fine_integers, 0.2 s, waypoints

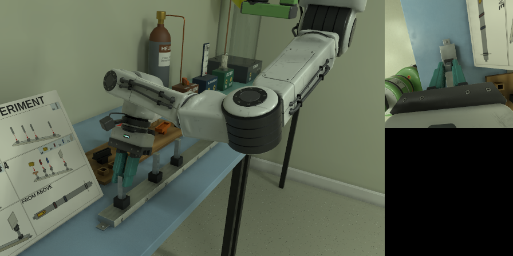R 679 305 92, 0 35 -94, 100 0 0, 21. Base. Camera 209 901 541, 41 -83 -37, -88 -47 8
67922,30533,9229,-20215,-20311,-3674,2073,0,0,0

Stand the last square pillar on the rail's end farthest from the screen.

67915,30537,9229,-20217,-20315,-3684,2773,17,-12,3
